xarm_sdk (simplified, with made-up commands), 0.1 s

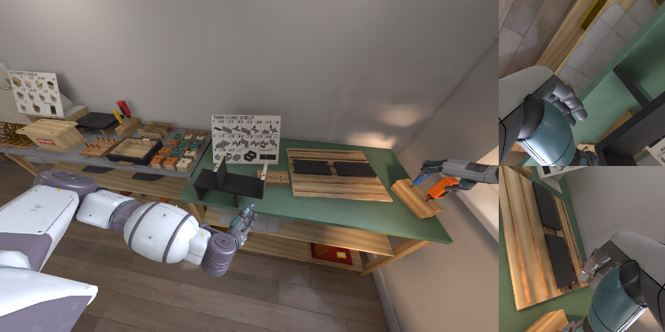R 685 -661 239, 39 -20 -90, 66 74 12, 64, tips 21 16 153, 30 101 155, 6 100 155. L 483 69 131, 94 -35 -1, 1 0 100, 51, tips 21 -22 153, 30 -93 155, 6 -93 155. Base. Camera 129 14 755, 70 12 -71, 17 -99 0
right.set_servo_cartesian([684.6, -660.6, 239.0, 172.4, 24.9, 135.2])
right.set_gripper_position(460)
right.move_thumb(21.1, 15.7, 153.4)
right.move_index(29.9, 100.6, 154.6)
right.move_middle(5.8, 100.4, 154.8)
left.set_servo_cartesian([483.0, 68.8, 131.4, 90.6, 0.0, 69.6])
left.set_gripper_position(361)
left.move_thumb(21.1, -22.3, 153.3)
left.move_index(30.1, -93.3, 155.0)
left.move_middle(5.8, -93.3, 154.7)
base.move(0.0, 0.0, 0.0)

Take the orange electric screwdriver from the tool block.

right.set_servo_cartesian([691.1, -685.0, 251.2, 173.2, 18.6, 128.5])
right.set_gripper_position(459)
right.move_thumb(21.2, 15.5, 153.4)
right.move_index(29.8, 100.3, 154.6)
left.set_gripper_position(359)
left.move_thumb(21.4, -23.0, 153.4)
left.move_index(30.2, -93.5, 155.0)
left.move_middle(5.8, -93.4, 154.7)
base.move(-0.1, 0.0, 0.0)
